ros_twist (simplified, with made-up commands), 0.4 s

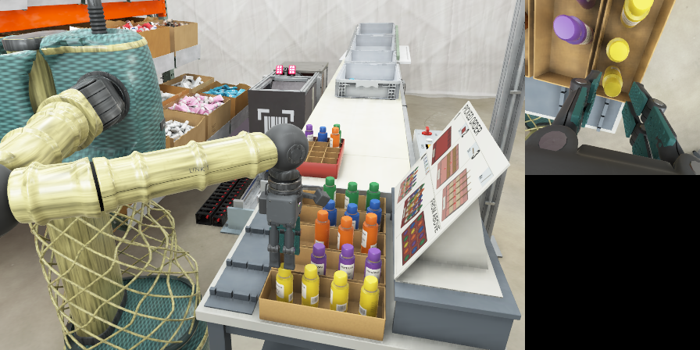R 559 -563 137, 0 0 -100, -27 -96 0, 42. Base. Camera 522 -1269 631, -1 91 -41, 100 0 -2

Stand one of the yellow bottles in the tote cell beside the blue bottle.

twist: {linear: {x: 0.000, y: 0.001, z: -0.061}, angular: {x: 0.00, y: 0.00, z: 0.00}}
gripper: {position: 0.042}
cmd_vel: {linear: {x: 0.000, y: 0.000}, angular: {z: 0.000}}
